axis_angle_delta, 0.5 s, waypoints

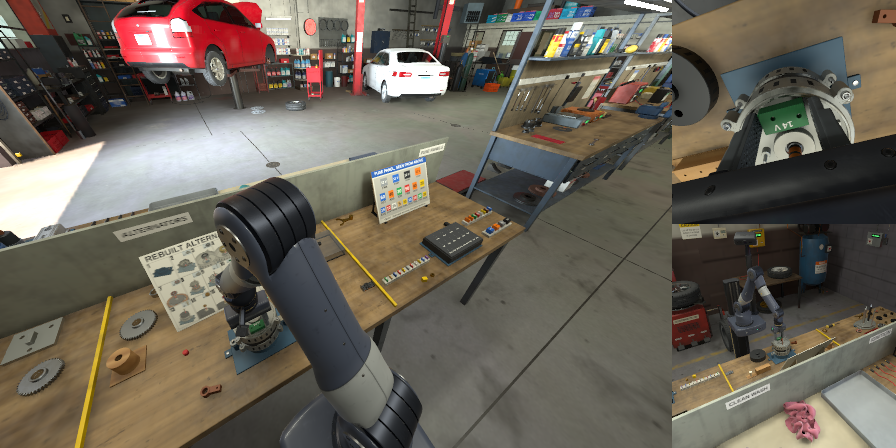R 426 153 151, -1 -1 -100, -2 100 -1, 51. Base. Camera 15 111 821, 67 -39 -63, -50 -87 0

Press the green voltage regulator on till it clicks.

position: 0.0 0.1 1.3; rotation: 0.87 -0.50 -0.02 0.5; gripper: 5.1
base: 0.0 0.0 0.0
